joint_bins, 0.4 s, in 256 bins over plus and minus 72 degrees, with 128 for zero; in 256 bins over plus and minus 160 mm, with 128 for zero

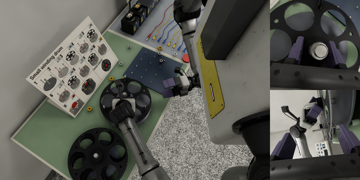R joints 0 42 -104 101 -95 -90 29, 114 -165 139, 97 23 -10, -9 -3 -100, 94. L joints 14 11 -64 90 43 -48 143, 300 -130 114, 1 -71 -70, -100 -2 1, 48. Torso joints 564. Base. Camera 243 225 880, 1 -46 -89, -100 -1 -1

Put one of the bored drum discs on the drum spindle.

128 128 128 128 128 128 128 255 128 126 126 118 131 135 122 170 128 128 128 128
